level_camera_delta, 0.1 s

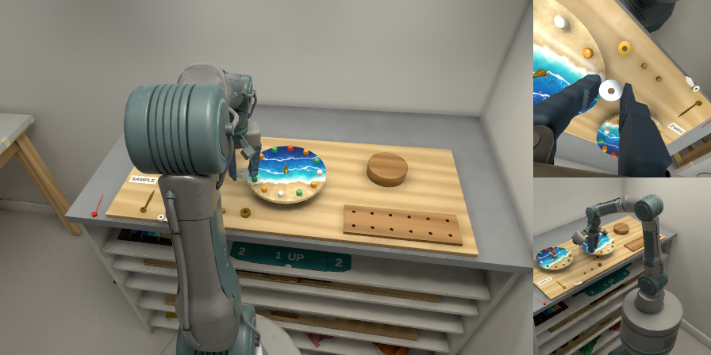R -115 675 697, -9 100 2, -97 -8 -21, 34. Base. Camera 789, -4 71 71, 100 5 0

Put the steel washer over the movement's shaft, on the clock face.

R553485522498514499497 B500500500
